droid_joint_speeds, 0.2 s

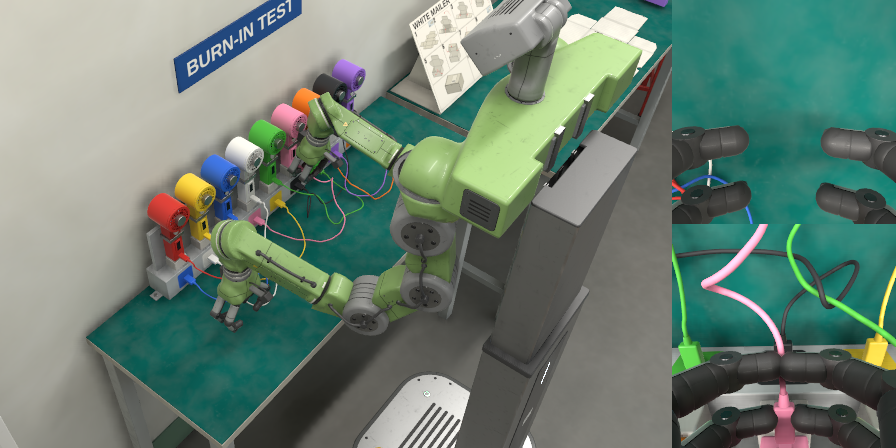R joints -9 15 24 69 139 116 60, 616 -121 96, 24 0 -97, 0 100 0, 0, tips 19 -7 130, 18 5 129, -18 11 132, -18 -12 132. L joints 22 -9 37 89 108 162 -4, 429 338 109, 0 0 -100, 0 100 0, 39, tips 19 27 130, 18 -27 131, -18 -27 131, -18 27 131. Torso joints 763. Base. Camera -345 1065 1531, 40 -55 -73, -79 -61 3

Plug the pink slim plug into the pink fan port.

[0.01, 0.09, -0.05, -0.08, 0.03, -0.06, 0.03, 1.00, 0.000, 0.000, 0.000, 0.000, 0.000, 0.000, 0.000, 0.000, 0.000, 0.000, 0.000, 0.000, 0.00, 0.01, -0.01, 0.00, 0.00, 0.00, 0.00, 0.69, 0.000, 0.000, 0.000, 0.000, 0.000, 0.000, 0.000, 0.000, 0.000, 0.000, 0.000, 0.000, 0.000, 0.000, 0.000, 0.00]
